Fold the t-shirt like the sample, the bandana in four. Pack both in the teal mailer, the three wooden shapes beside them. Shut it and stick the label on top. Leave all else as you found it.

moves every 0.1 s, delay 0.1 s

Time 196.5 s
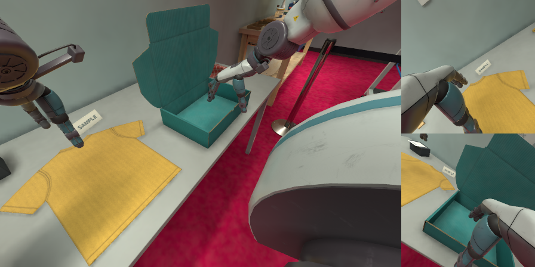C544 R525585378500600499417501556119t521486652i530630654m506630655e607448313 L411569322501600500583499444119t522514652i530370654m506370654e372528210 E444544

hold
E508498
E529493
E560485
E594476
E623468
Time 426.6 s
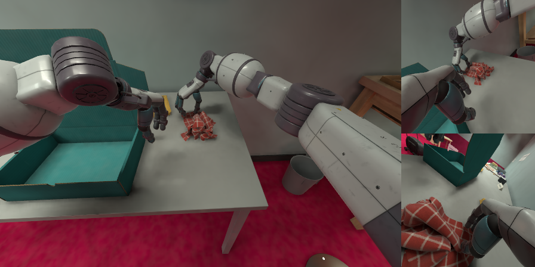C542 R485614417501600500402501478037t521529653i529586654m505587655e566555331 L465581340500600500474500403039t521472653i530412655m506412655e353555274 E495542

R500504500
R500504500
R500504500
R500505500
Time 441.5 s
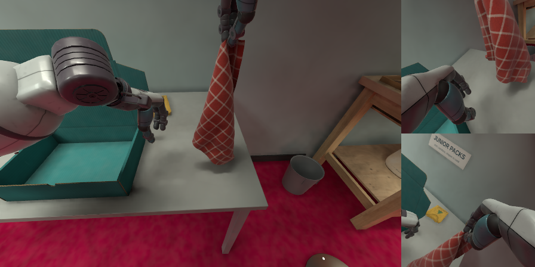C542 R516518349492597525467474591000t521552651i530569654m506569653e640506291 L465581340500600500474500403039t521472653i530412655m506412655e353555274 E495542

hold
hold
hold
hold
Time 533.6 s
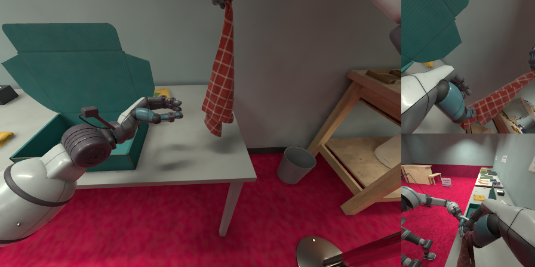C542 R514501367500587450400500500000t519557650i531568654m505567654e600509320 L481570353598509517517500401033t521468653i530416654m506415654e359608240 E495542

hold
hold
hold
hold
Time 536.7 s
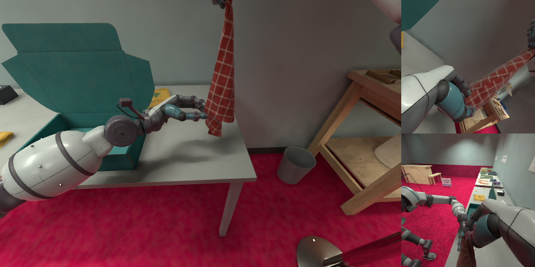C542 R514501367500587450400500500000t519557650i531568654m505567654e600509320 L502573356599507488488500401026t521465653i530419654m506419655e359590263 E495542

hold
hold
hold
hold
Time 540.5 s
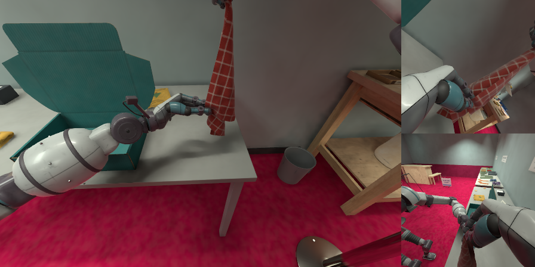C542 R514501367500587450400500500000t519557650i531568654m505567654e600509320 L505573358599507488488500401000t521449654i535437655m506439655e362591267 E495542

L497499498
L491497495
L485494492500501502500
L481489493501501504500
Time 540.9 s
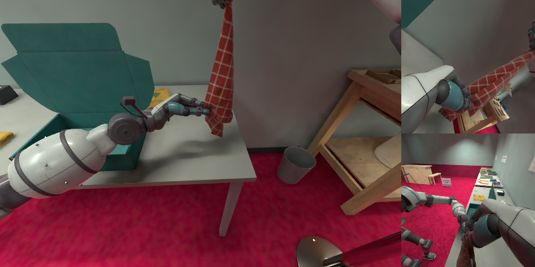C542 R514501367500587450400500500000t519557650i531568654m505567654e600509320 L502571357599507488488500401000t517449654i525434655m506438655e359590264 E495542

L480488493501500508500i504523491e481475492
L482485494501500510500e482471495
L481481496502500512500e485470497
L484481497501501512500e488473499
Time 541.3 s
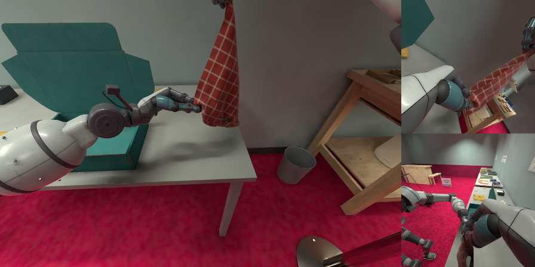C542 R514501367500587450400500500000t519557650i531568654m505567654e600509320 L494566354597520488488500401000t517450654i527436655m506439655e352579262 E495542

L489484498501500510500t507467486
L494488500501500508500
L498494500
hold
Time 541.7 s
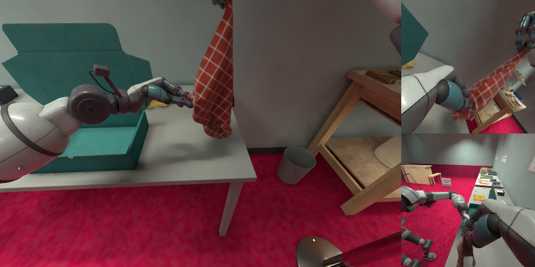C542 R514501367500587450400500500000t519557650i531568654m505567654e600509320 L490561354595530489488500401000t517449654i527436655m506439655e350573262 E495542

hold
hold
hold
hold
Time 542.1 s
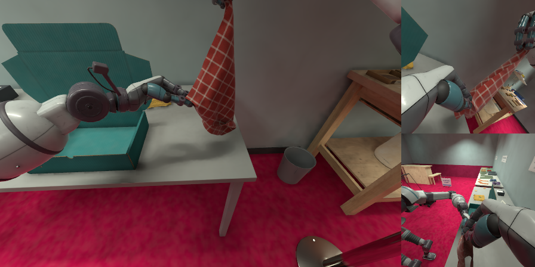C542 R514501367500587450400500500000t519557650i531568654m505567654e600509320 L490561354595530488488500401000t517449654i527436655m506438655e350573262 E495542

hold
L501500500
hold
hold
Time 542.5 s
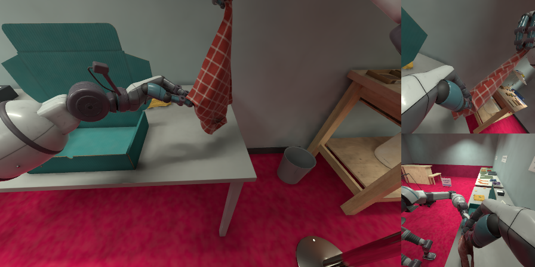C542 R514501367500587450400500500000t519557650i531568654m505567654e600509320 L490561354594531488488500401000t517449654i527436655m506438655e350573262 E495542

hold
hold
hold
hold
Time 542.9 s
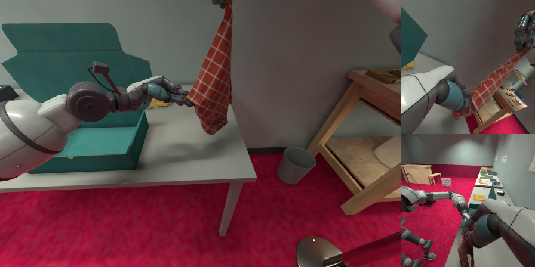C542 R514501367500587450400500500000t519557650i531568654m505567654e600509320 L490561354594531488488500401000t517449654i527436655m506438655e350573262 E495542

hold
hold
hold
hold
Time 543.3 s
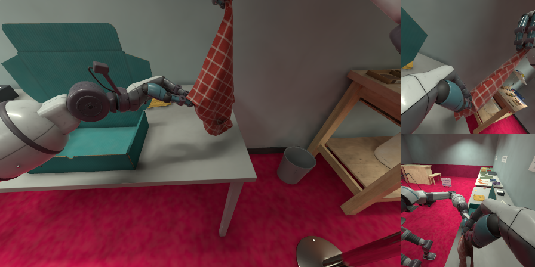C542 R514501367500587450400500500000t519557650i531568654m505567654e600509320 L490561354594531488488500401000t517449654i527436655m506438655e350573262 E495542

hold
hold
hold
hold
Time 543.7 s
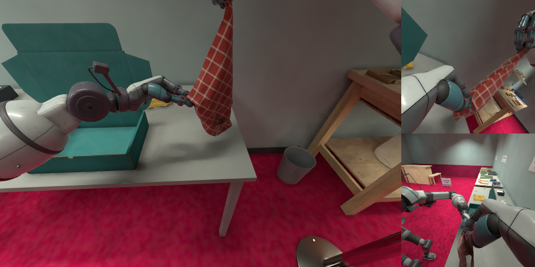C542 R514501367500587450400500500000t519557650i531568654m505567654e600509320 L490561354594531488488500401000t517449654i527436655m506438655e350573262 E495542

hold
hold
hold
hold
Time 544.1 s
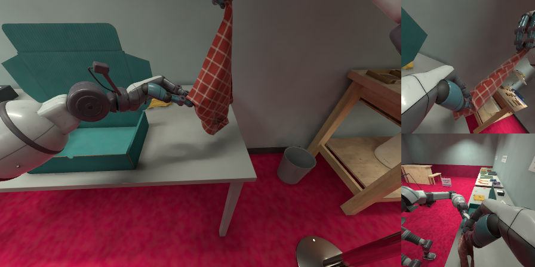C542 R514501367500587450400500500000t519557650i531568654m505567654e600509320 L490561354594531488488500401000t517449654i527436655m506438655e350573262 E495542

hold
hold
hold
hold
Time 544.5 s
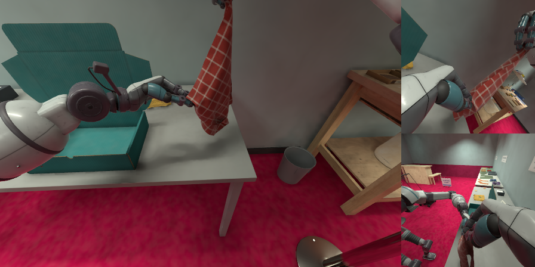C542 R514501367500587450400500500000t519557650i531568654m505567654e600509320 L490561354594531488488500401000t517449654i527436655m506438655e350573262 E495542

hold
hold
hold
hold
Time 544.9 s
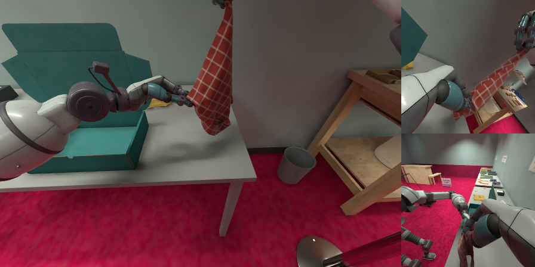C542 R514501367500587450400500500000t519557650i531568654m505567654e600509320 L490561354594531488488500401000t517449654i527436655m506438655e350573262 E495542

hold
hold
R503501499500503500500 L497498499500500503500
R507503498499507500500 L493494498501500505500
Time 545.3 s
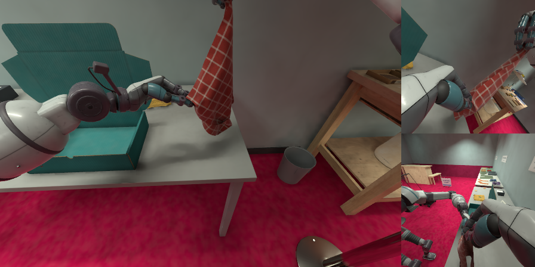C542 R515501367499587450400500502000t519557650i531568654m505567654e601509320 L490561354594532488488500401000t517449654i527436655m506438655e350572262 E495542

R511505496499511500500 L490490497501499507500
R514506495499513501500 L489488496501499509500
R514506495499514501500i498483493e533506484 L488486496501499510500
R514507495499514501500e534504481 L488486497501500510500
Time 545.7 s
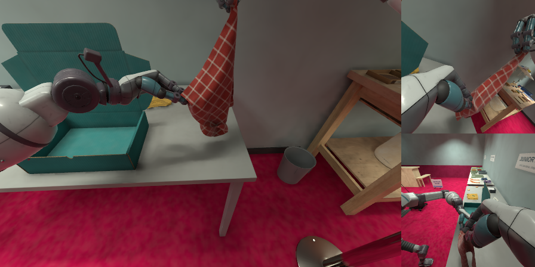C542 R519503366490586449402500519000t519557650i531568654m505568654e613512315 L485557353590543490489500401000t517449654i527436655m506438655e347566261 E495542

R513507494499515501500e533506481 L488487497501500510500
R513508495499515501500t506519492e532509480 L489488496501499511500
R513508495499515501500 L490486496501499511500
R513508494499514500500 L491486496501499510500e498480502
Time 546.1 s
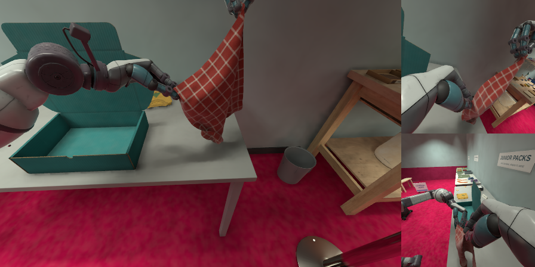C542 R524506363479585451408500539000t519557650i530568654m505568654e626514307 L480551351583555492490500400000t517449654i527436655m506438655e346558261 E495542

R512508494499514500500m501492496 L491486497501500510500
R511509494499515501500 L492487497501500511500
R510511495499515501500 L493489497501499511500
R510510495499514501500 L495487497501499510500
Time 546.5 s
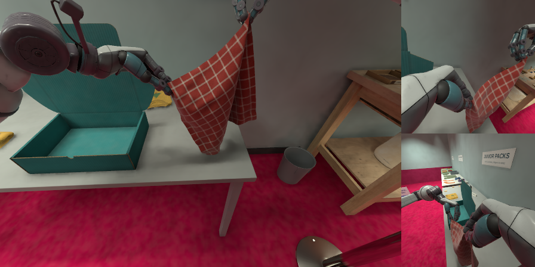C542 R528510362469584455418500557000t519557650i530568654m506567654e636517298 L476547350574567493491500400000t517449654i527436655m506438655e345552263 E495542

R510509494499514501500 L495487497501499510500
R510510493499515502500 L495487497500500511500
R509510493499515502500 L495487497500500511500
R509511494499514502500 L496487497501499510500
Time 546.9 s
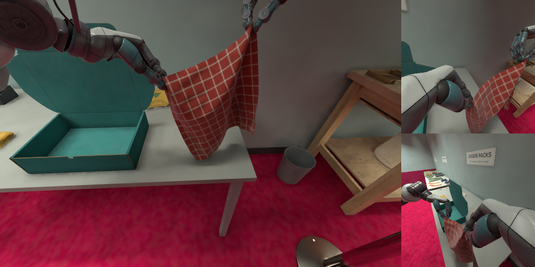C542 R532514359459583461431500573000t519557650i530568654m506567654e646520289 L474542349564577494492499400000t517449654i527436655m506438655e347546267 E495542

R509512494500514502500 L496487497501499510500
R508513493500514501500e520502473 L496487497501500511500
R508512493499515501500 L497487497501500511500e507480511
R508512493499515502500 L498487496501499510500
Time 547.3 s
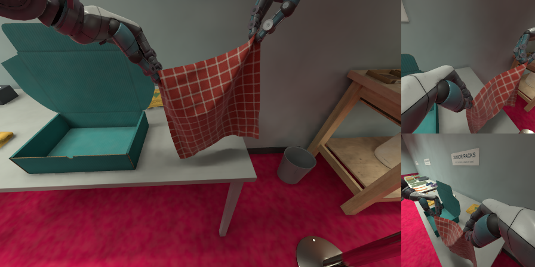C542 R535519357450581470447500585000t519556651i530568654m506567654e653521278 L472537347552585496493500400000t517449654i527436655m506438655e349539270 E495542

R508513493499514502500 L497486496500499510500
R507515493499514501500 L498488497500500511500
R506514493499514501500 L499487498501500511500
R506514493500514502500 L500488497501499510500
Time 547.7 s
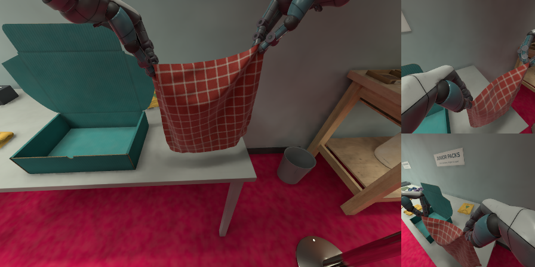C542 R537525354443580479466500594000t519556651i530568654m506567654e659523269 L470533346539592497494500400000t517449654i527436655m506438655e352532275 E495542

R505511494500511501500 L500490497501499508500
R503508496500508501500 L500493498500500506500
hold
R500502501499502500500 L500499501
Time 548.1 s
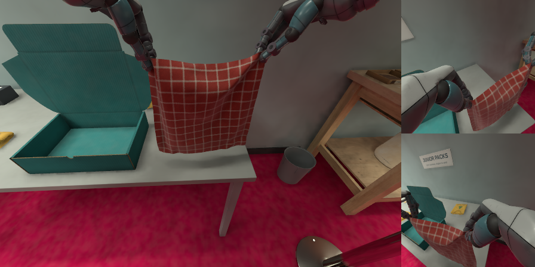C542 R539528353440579487477499597000t519556651i530568654m506567654e662525264 L470529345531595498494500400000t517449654i527436655m506438655e354527278 E495542

L500500501500500501500
hold
hold
hold
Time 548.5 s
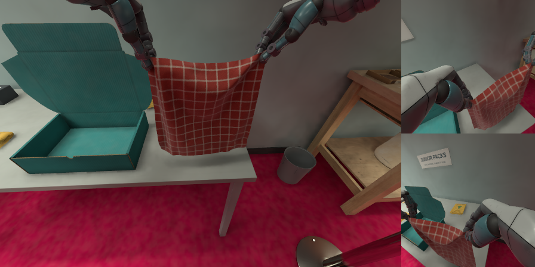C542 R539528353440579486478500598000t519556651i530568654m506567654e662525264 L470529346531595498494500400000t517449654i527436655m506438655e355527278 E495542

hold
hold
hold
hold
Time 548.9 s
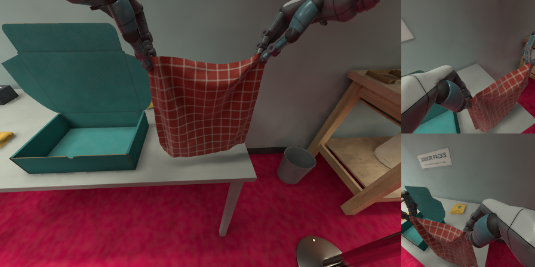C542 R539528353440579486478500598000t519556651i530568654m506567654e662525264 L470529346531595498494500400000t517449654i527436655m506438655e355527278 E495542

hold
hold
hold
hold
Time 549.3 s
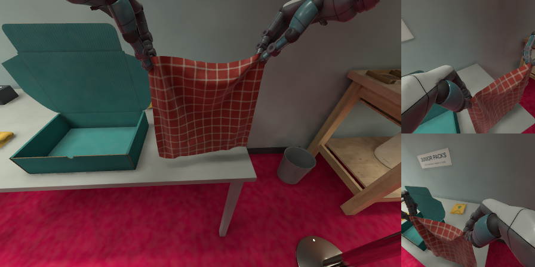C542 R539528353440579486478500598000t519556651i530568654m506567654e662525265 L470529346531595498494500400000t517449654i527436655m506438655e355527278 E495542

hold
hold
hold
hold
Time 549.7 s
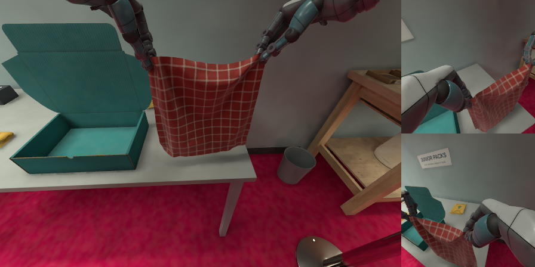C542 R539528353440579486478500598000t519556651i530568654m506567654e662525265 L470529346531595498494500400000t517449654i527436655m506438655e355527278 E495542

hold
hold
hold
hold
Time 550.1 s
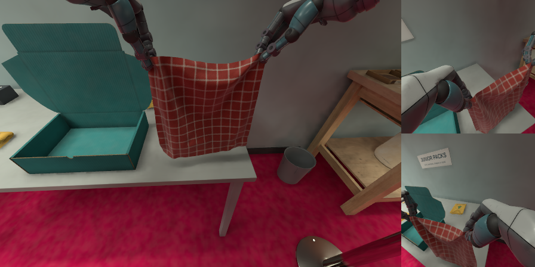C542 R539528353440579486478500598000t519556651i530568654m506567654e662525265 L470529346531595498494500400000t517449654i527436655m506438655e355527278 E495542

hold
hold
hold
hold
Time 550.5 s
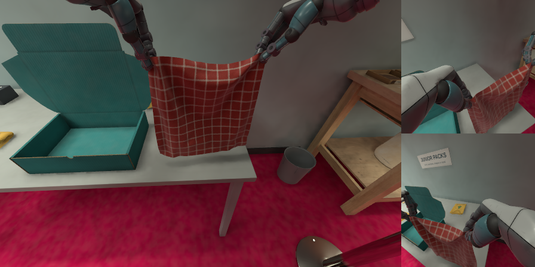C542 R539528353440579486478500598000t519556651i530568654m506567654e662525265 L470529346531595498494500400000t517449654i527436655m506438655e355527278 E495542

hold
hold
hold
hold
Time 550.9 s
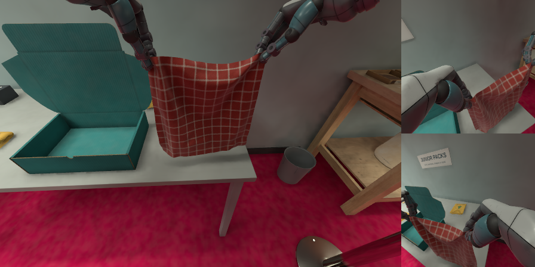C542 R539528353440579486478500598000t519556651i530568654m506567654e662525265 L470529346531595498494500400000t517449654i527436655m506438655e355527278 E495542

hold
hold
hold
hold
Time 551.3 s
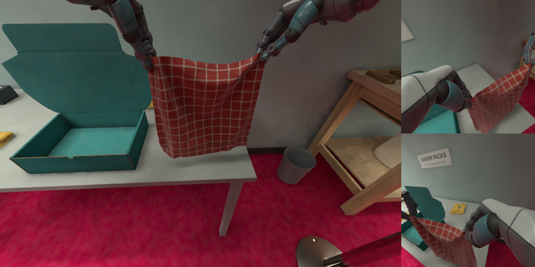C542 R539528353440579486478500598000t519556651i530568654m506567654e662525265 L470529346531595498494500400000t517449654i527436655m506438655e355527278 E495542

hold
hold
hold
hold
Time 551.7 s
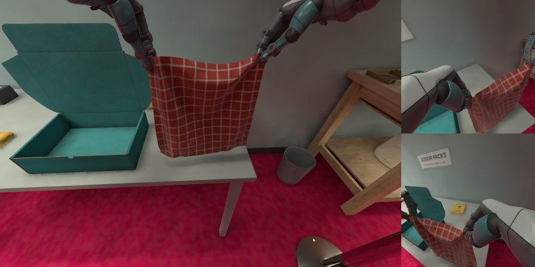C542 R539528353440579486478500598000t519556651i530568654m506567654e662525265 L470529346531595498494500400000t517449654i527436655m506438655e355527278 E495542

hold
hold
hold
hold
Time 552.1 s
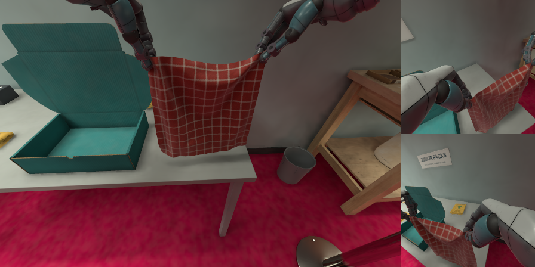C542 R539528353440579486478500598000t519556651i530568654m506567654e662525265 L470529346531595498494500400000t517449654i527436655m506438655e355527278 E495542

hold
hold
hold
R500501495 L499501495500500502500
R499503490 L498503491500500504500
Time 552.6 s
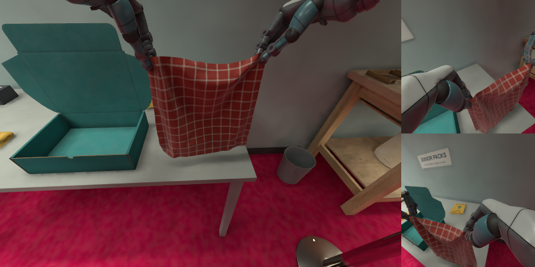C542 R539528352440579486478500598000t519556651i530568654m506567654e662525264 L469530345530595498494500400000t517449654i527436655m506438655e355527278 E495542

R499505485500500501500 L497504485501500506500
R498505482500500502500 L496505481501500507500
R498506481 L495505480500500508500
R499506482499500501500 L495505481500500508500e498491496
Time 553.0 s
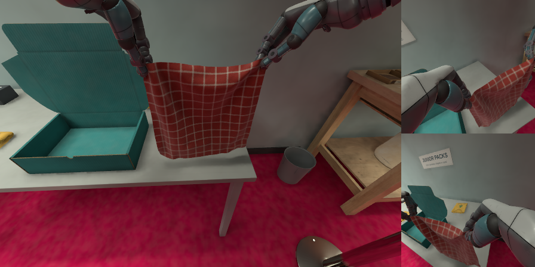C542 R538530346438578486478500598000t519556651i530568654m506567654e664527260 L467532338521598499494500400000t517449654i527436655m506439655e354525276 E495542

R499505485499500501500 L496504485500500507500e498492497
R499504489 L498503489500500505500e499493498
R499502495500500501500 L499502495
hold
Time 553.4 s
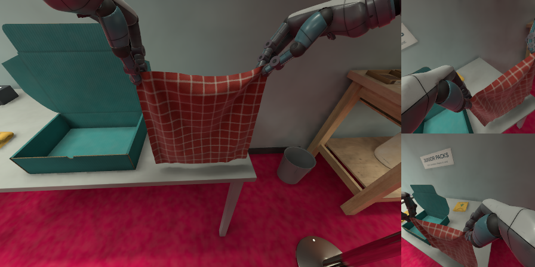C542 R538532341438577486478500598000t519556651i530568654m506567654e666528256 L466533333514599500494501400000t517449654i527436655m506439655e353523275 E495542

hold
L500500500
hold
hold
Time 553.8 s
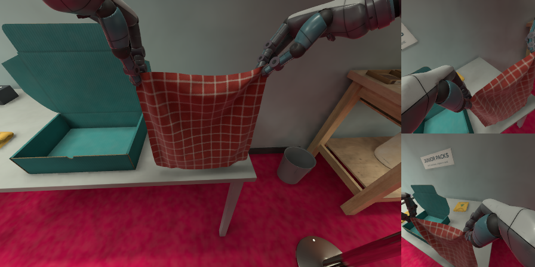C542 R537532341437577486478500598000t519556651i530568654m506567654e666528256 L466533333514599499494500400000t517449654i527436655m506439655e354522275 E495542

L499499499
hold
hold
hold
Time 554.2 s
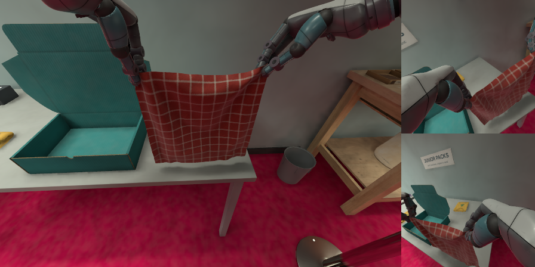C542 R537532341437577486478500598000t519556651i530568654m506567654e666528256 L466533333514599499494500400000t517449654i527436655m506439655e353522275 E495542

hold
hold
hold
hold
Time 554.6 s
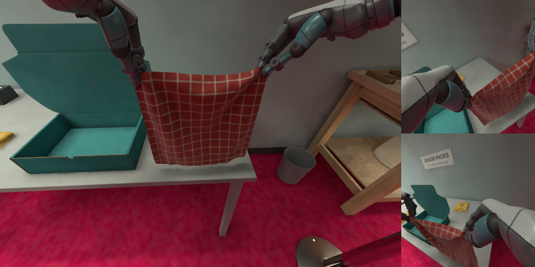C542 R537532341437577486478500598000t519556651i530568654m506567654e666528256 L466533333514599499494500400000t517449654i527436655m506439655e353522275 E495542

hold
hold
hold
R500505503 L500504503
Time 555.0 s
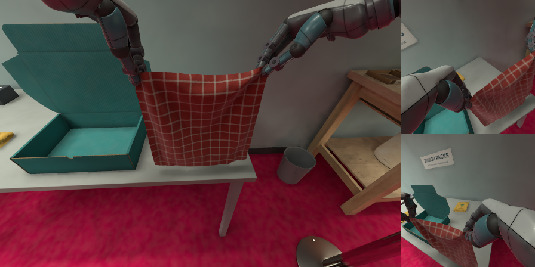C542 R537532341437577486478500598000t519556651i530568654m506567654e666528256 L466533333514599499494500400000t517449654i527436655m506439655e353522275 E495542

R500510507 L500509507
R499515511 L499515511
R499517514 L498518514
R499518516 L498519516499500500500
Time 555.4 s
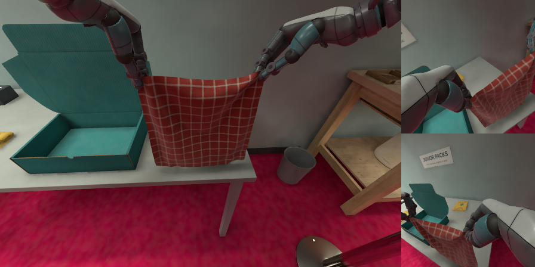C542 R537537344437577486478500598000t519556651i530568654m506567654e665529257 L465537336514599499494500400000t517449654i527436655m506439655e353524276 E495542

R499518517499500500500 L499519517
R498518517 L499518517499500500500
R498518517498500499500e495500510 L498518517498500500500
R499517518498500499500e495499511 L498516518
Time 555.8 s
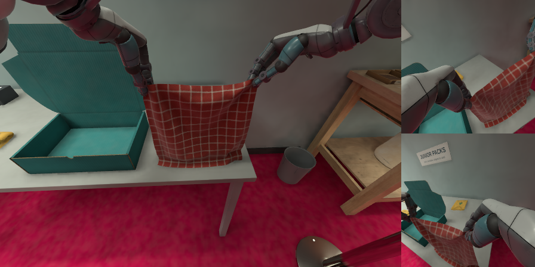C542 R536545352438577484477502597000t519556651i530568654m506567654e663530262 L465546344514599497494498400000t517449654i527436655m506439655e354530277 E495542

R499516518 L498517519499500500500
R499517518498501500500 L499517518498500501500e503505505
R498516518 L499516519
R499516519498500499500 L499515519499500500500
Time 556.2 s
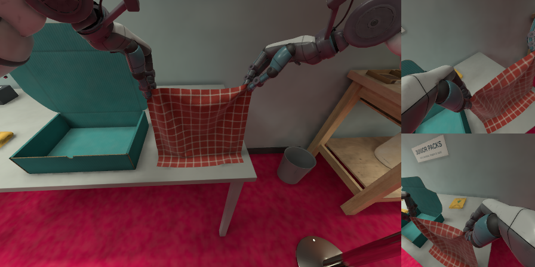C542 R536552359438576482478505597000t519556651i530568654m506567654e661531267 L464553351513599494494495400000t517449654i527436655m506439655e356532280 E495542

R499516519498500499500 L498516519499500500500
R498516519 L498516519499500500500
R498516519 L498516519
R498516518e493501512 L499515519
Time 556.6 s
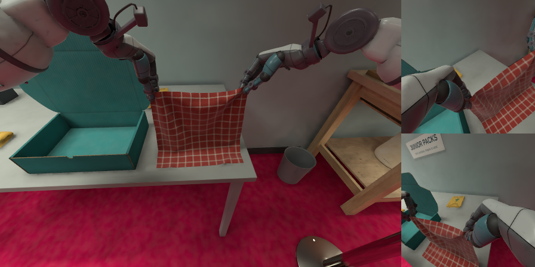C542 R535558367439576480477507597000t519556651i530568654m506567654e658532273 L463559359513599492494493400000t517449654i527436655m506439655e358536282 E495542

R499515518 L499516518500500500500e505506505
R499515519 L498516518e504505504
R498515519 L498514519e504505504
R498516519 L498516519e503508504
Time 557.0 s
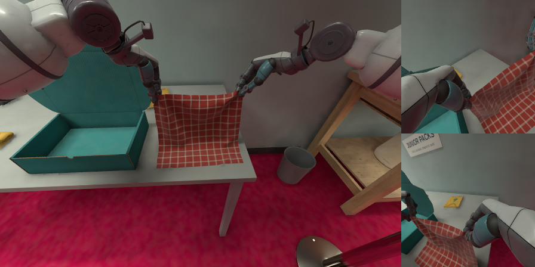C542 R535565375439576480477507597000t519556651i530568654m506567654e655533278 L463566367513599492494493400000t517449654i527436655m506439655e359539284 E495542

R499515520 L499515519
R499515520 L498515519
R499514519 L498514519
R498512514 L499511516
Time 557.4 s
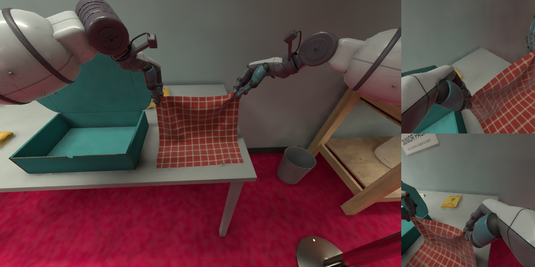C542 R534571383439576480477507597000t519556651i530568654m506567654e652535283 L462572375513599492494493400000t517449654i527436655m506439655e361542286 E495542

R499508510 L499508511
R500503505
L500501501
hold
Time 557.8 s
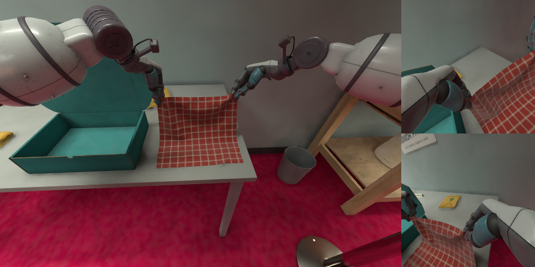C542 R534573386439577481478507597000t519556651i530568654m506567654e651536284 L462574378513599492494493400000t517449654i527436655m506439655e362543287 E495542

R500500500 L500500500
hold
hold
hold
